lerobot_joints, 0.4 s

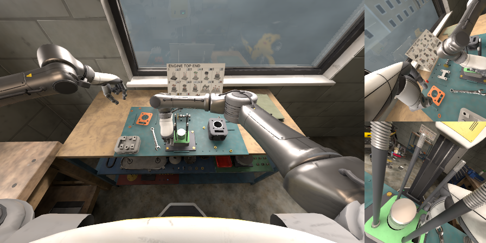R joints 73 13 -77 79 110 -95 -101, 487 57 68, -2 -9 -100, -100 -2 2, 2, tips 17 38 123, 19 64 124, 7 48 67, -11 47 60. L joints 53 85 -48 130 77 -55 27, 574 290 298, 0 0 -100, -82 58 0, 11, tips 15 -31 134, 17 -70 135, 7 -47 80, -11 -44 71. Torso joints 823. Base. Head 0 50. Camera 133 3 667, 64 0 -77, 0 -100 0
{"right_j1.pos": 73.0, "right_j2.pos": 13.2, "right_j3.pos": -77.5, "right_j4.pos": 79.1, "right_j5.pos": 110.0, "right_j6.pos": -95.1, "right_j7.pos": -100.6, "right_grip.pos": 2, "right_thumb_x.pos": 17.5, "right_thumb_y.pos": 37.6, "right_thumb_z.pos": 122.7, "right_index_x.pos": 18.6, "right_index_y.pos": 64.1, "right_index_z.pos": 123.8, "right_middle_x.pos": 7.3, "right_middle_y.pos": 48.4, "right_middle_z.pos": 67.4, "right_ring_x.pos": -10.9, "right_ring_y.pos": 46.6, "right_ring_z.pos": 60.3, "left_j1.pos": 52.6, "left_j2.pos": 84.9, "left_j3.pos": -48.2, "left_j4.pos": 129.8, "left_j5.pos": 77.0, "left_j6.pos": -55.1, "left_j7.pos": 27.5, "left_grip.pos": 11, "left_thumb_x.pos": 15.3, "left_thumb_y.pos": -31.2, "left_thumb_z.pos": 134.4, "left_index_x.pos": 16.7, "left_index_y.pos": -70.4, "left_index_z.pos": 135.1, "left_middle_x.pos": 6.7, "left_middle_y.pos": -46.7, "left_middle_z.pos": 79.8, "left_ring_x.pos": -10.6, "left_ring_y.pos": -43.6, "left_ring_z.pos": 71.2, "t1.pos": 822.7, "forward.pos": 0.0, "left.pos": 0.0, "turn_left.pos": 0.0, "pan.pos": -0.1, "tilt.pos": 50.0}

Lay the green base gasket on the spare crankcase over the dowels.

{"right_j1.pos": 72.9, "right_j2.pos": 13.0, "right_j3.pos": -78.0, "right_j4.pos": 78.9, "right_j5.pos": 109.8, "right_j6.pos": -94.6, "right_j7.pos": -100.9, "right_grip.pos": 0, "right_thumb_x.pos": 18.5, "right_thumb_y.pos": 65.1, "right_thumb_z.pos": 108.7, "right_index_x.pos": 24.6, "right_index_y.pos": 38.6, "right_index_z.pos": 107.5, "right_middle_x.pos": 7.3, "right_middle_y.pos": 48.4, "right_middle_z.pos": 67.8, "right_ring_x.pos": -10.9, "right_ring_y.pos": 46.0, "right_ring_z.pos": 60.5, "left_j1.pos": 52.7, "left_j2.pos": 84.9, "left_j3.pos": -48.1, "left_j4.pos": 129.8, "left_j5.pos": 77.2, "left_j6.pos": -55.2, "left_j7.pos": 27.4, "left_grip.pos": 11, "left_thumb_x.pos": 15.5, "left_thumb_y.pos": -30.9, "left_thumb_z.pos": 134.4, "left_index_x.pos": 16.6, "left_index_y.pos": -70.0, "left_index_z.pos": 135.0, "left_middle_x.pos": 6.6, "left_middle_y.pos": -47.0, "left_middle_z.pos": 79.2, "left_ring_x.pos": -10.6, "left_ring_y.pos": -43.6, "left_ring_z.pos": 70.7, "t1.pos": 821.2, "forward.pos": 0.0, "left.pos": -0.2, "turn_left.pos": 0.0, "pan.pos": -0.1, "tilt.pos": 50.0}
